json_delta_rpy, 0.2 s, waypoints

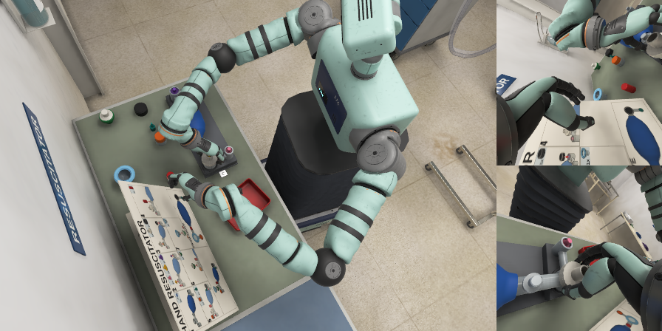R 466 4 84, 0 0 -100, -82 57 0, 45, tips 13 9 104, 20 67 105, 5 68 105. L 584 128 192, 42 -9 -90, -41 87 -28, 35, tips 13 -16 105, 20 -63 105, 5 -63 105. Base. Camera 576 465 1156, -19 -34 -92, -95 30 8

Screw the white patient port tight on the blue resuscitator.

{"right": {"position": {"x": 0.3, "y": 0.0, "z": 0.2}, "grip": 0.37, "thumb": {"thumb_x": 0.4, "thumb_y": 19.4, "thumb_z": -2.4}, "index": {"index_x": -1.0, "index_y": -11.0, "index_z": -1.0}, "middle": {"middle_x": 0.0, "middle_y": -12.8, "middle_z": -2.3}}, "left": {"position": {"x": 0.0, "y": -0.1, "z": 0.0}, "thumb": {"thumb_x": 0.0, "thumb_y": 0.2, "thumb_z": 0.0}, "index": {"index_x": 0.5, "index_y": -0.2, "index_z": 0.1}, "middle": {"middle_x": -0.1, "middle_y": 0.5, "middle_z": 0.1}}, "base": {"forward": 0.1, "left": 0.0, "turn_left": 0.0}}
